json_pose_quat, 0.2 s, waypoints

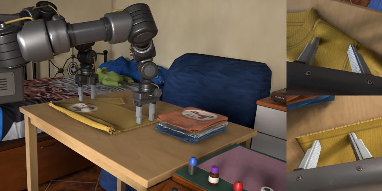R 595 -248 796, 0 -1 -100, -100 -4 0, 60. L 568 167 796, 0 0 -100, 100 4 0, 60. Base. Camera -205 -1117 1193, 65 72 -24, 75 -66 5
{"right": {"position": [0.595, -0.248, 0.796], "rotation": [0.002, 0.722, -0.692, 0.003], "gripper": 0.060}, "left": {"position": [0.568, 0.167, 0.796], "rotation": [0.001, 0.693, 0.721, 0.002], "gripper": 0.060}, "base": [0.000, 0.000, 0.000]}

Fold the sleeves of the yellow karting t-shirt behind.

{"right": {"position": [0.596, -0.248, 0.793], "rotation": [0.001, 0.722, -0.692, 0.004]}, "left": {"position": [0.568, 0.167, 0.793]}}
